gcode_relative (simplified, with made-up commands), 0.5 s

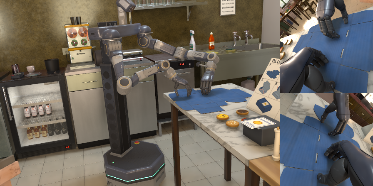R 490 -36 837, 1 1 -100, 92 40 1, 53, tips 16 14 124, 21 81 125, 4 81 125, -12 81 122, -28 84 109. L 611 71 837, 1 0 -100, 7 100 0, 53, tips 14 -12 124, 21 -80 125, 4 -81 125, -12 -81 122, -27 -83 109. Base. Camera 1131 -1536 1335, -53 80 -28, 85 53 -8

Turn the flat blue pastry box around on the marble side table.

T1 G91 G1 X-13.6 Y-29.4 Z3.0 A-0.2 B0.1 C22.9 S54.2
T1 M100 (thumb) -1.4 -1.9 0.6
T2 G91 G1 X-61.3 Y8.1 Z2.7 A-0.1 B0.1 C21.2 S54.4
T2 M100 (index) 0.9 -1.1 -0.3
T2 M100 (middle) 0.1 -1.4 0.5
